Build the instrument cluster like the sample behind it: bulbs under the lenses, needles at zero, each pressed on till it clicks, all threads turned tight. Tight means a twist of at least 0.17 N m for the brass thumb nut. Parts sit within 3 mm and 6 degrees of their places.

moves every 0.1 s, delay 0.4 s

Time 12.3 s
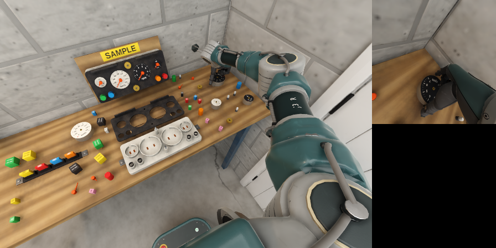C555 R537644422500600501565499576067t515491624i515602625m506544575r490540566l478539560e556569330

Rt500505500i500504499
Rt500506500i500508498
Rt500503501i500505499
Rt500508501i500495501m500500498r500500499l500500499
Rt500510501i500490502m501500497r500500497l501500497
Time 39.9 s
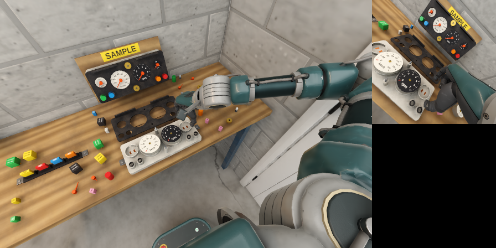C555 R501624344498600500436499577042t515508624i515586625m506543574r490540566l478539559e597555306

R547500526501508500500
R547500525501508500500
R547501525500507500500
R546504526500507499500
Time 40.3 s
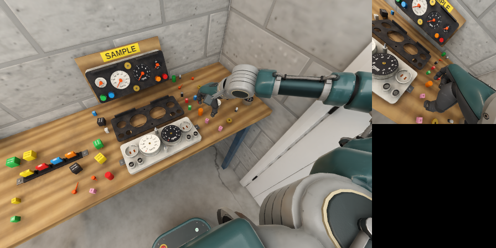C555 R522624356498600500445499583042t515508624i515586625m506543574r490540566l478539559e606555294

R546508526500507499500
R545511525500507500500
R545514525501507500500
R543518523501506500500
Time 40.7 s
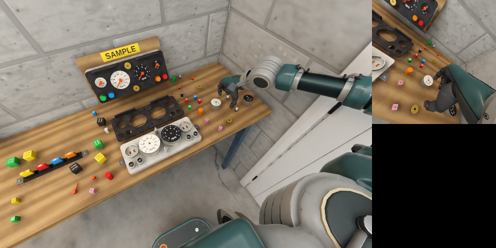C555 R545626370498600500456499590042t515508624i515586625m506543574r490540566l478539559e610556288

R536519519501505500500
R527519515501504499500
R516515508500503499500
R506509502
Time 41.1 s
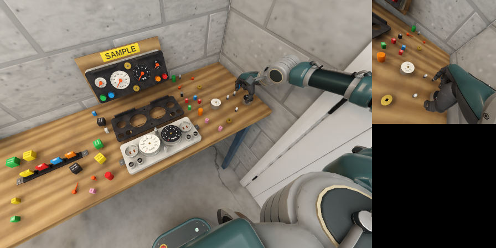C555 R562632380498600500463499593042t515508624i515586625m506543574r490540566l478539559e609556288

R501503499
hold
hold
R499499499
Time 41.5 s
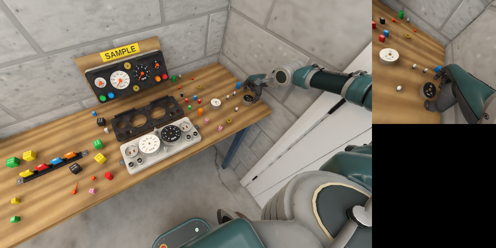C555 R570639385498600500467499595042t515508624i515586625m506543574r490540566l478539559e608556291

hold
R498501498
R498504498
R498507499
R499511499
R499511498
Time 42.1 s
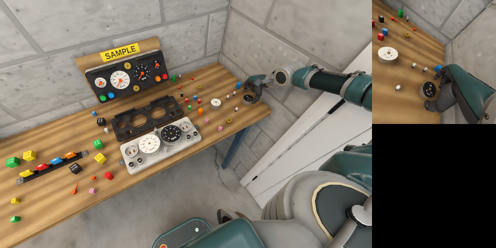C555 R571639385498600501468499595042t515508624i515586625m506543574r490540566l478539559e607557291

R499508498
R499504498
hold
hold
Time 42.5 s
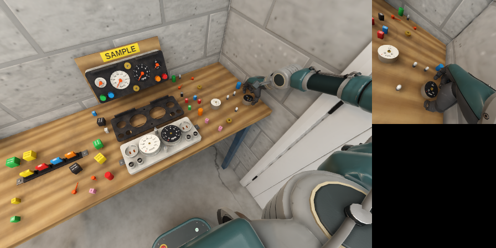C555 R570643385498600500468499595042t515508624i515586625m506543574r490540566l478539559e606557293

hold
hold
hold
R498499498
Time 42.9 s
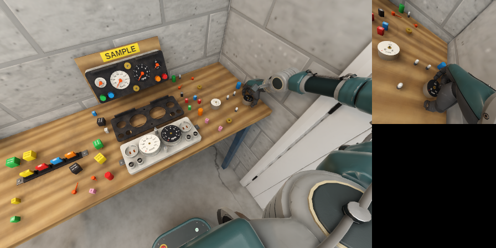C555 R570645385498600500468499595042t515508624i515586625m506543574r490540566l478539559e606557294

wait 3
Rt500505500i500495500
hold
Rt500505500i500495500
Rt500504500i500495500
Rt500504500i500495500
Rt500503500i500495500
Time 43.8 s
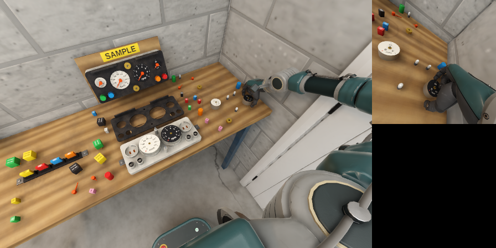C555 R570645385498600500468499595038t515510624i515583625m506543574r490540566l478539559e606557294

Rt500504500i500498500
Ri501495500
Rt501509499i501490499m500500497r500500497l501501498
Rt502514498i502485497
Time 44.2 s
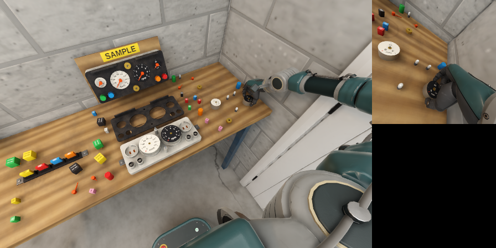C555 R570645385498600500468499595030t515515624i515577625m506543574r490540566l478539559e606557294

R498496498t501514498m500500497r500500497l501500497
R497493498t501516498i501485497m500500497r500500497l500500498
R491487495m500500497l500500498
R483481489500499499500m500500497r500500497l500500498
